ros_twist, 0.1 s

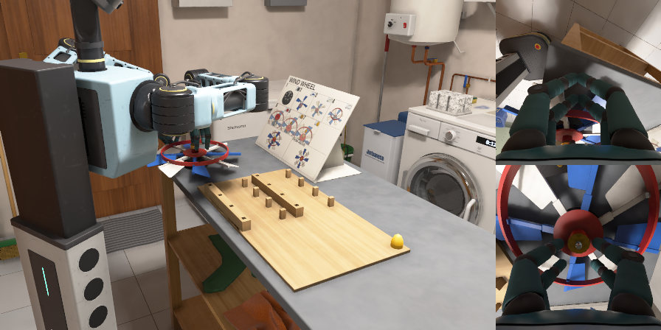R 464 14 79, 0 0 -100, 64 77 0, 38, tips 18 -27 131, 19 27 132, -19 27 131, -19 -27 131. L 501 184 45, -3 -17 -99, 99 -15 0, 0, tips 19 5 130, 19 -8 130, -19 -7 131, -19 7 131. Base. Camera -609 -862 553, 78 50 -37, 54 -84 0

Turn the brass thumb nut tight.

right_twist: {linear: {x: 0.000, y: 0.000, z: 0.000}, angular: {x: 0.00, y: 0.00, z: 0.00}}
right_gripper: {position: 0.036}
right_thumb: {thumb_x: 0.005, thumb_y: 0.024, thumb_z: 0.000}
right_index: {index_x: 0.000, index_y: -0.034, index_z: 0.000}
right_middle: {middle_x: 0.000, middle_y: -0.020, middle_z: 0.000}
right_ring: {ring_x: 0.000, ring_y: 0.027, ring_z: 0.000}
left_twist: {linear: {x: 0.000, y: 0.000, z: 0.000}, angular: {x: 0.00, y: 0.00, z: 0.00}}
left_gripper: {position: 0.000}
left_thumb: {thumb_x: 0.000, thumb_y: 0.000, thumb_z: 0.000}
left_index: {index_x: 0.000, index_y: 0.000, index_z: 0.000}
left_middle: {middle_x: 0.000, middle_y: 0.000, middle_z: 0.000}
left_ring: {ring_x: 0.000, ring_y: 0.000, ring_z: 0.000}
cmd_vel: {linear: {x: 0.000, y: 0.000}, angular: {z: 0.00}}
